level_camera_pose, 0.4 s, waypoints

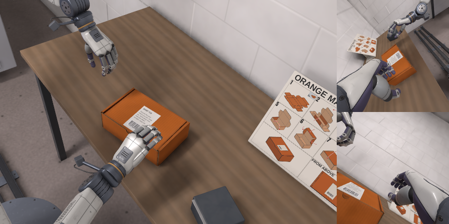R -9 823 648, 53 51 68, 33 -86 39, 25, tips 15 41 124, 21 80 126, 4 80 125, -12 81 122, -27 83 109. L -185 774 913, 0 100 0, -78 0 63, 44, tips 14 -17 124, 21 -76 125, 4 -76 125, -12 -76 122, -27 -79 109. Base. Camera 1798, 5 73 68, 100 -7 0
R498706412553551568533414539025t500500500i500500500m500500500r500500500l500500500 L454694478500600500422500563044t500500500i500500500m500500500r500500500l500500500 B500500500

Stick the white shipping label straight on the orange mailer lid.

R498704409553551568533414539030t500485501i500495500m500495500r500494500l500495500 Li500499500m500499501
